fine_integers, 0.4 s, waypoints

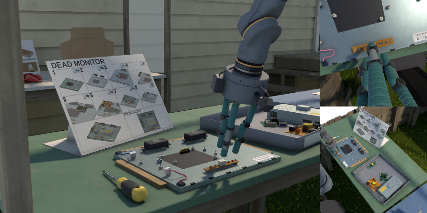R 391 306 74, 28 0 -96, 49 -86 14, 31. Base. Camera -257 973 362, 80 -57 -20, -58 -81 0
39148,30619,7424,29313,7978,4141,3075,0,0,0

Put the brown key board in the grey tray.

40337,30597,4230,29335,8102,4214,3075,-1,-8,0
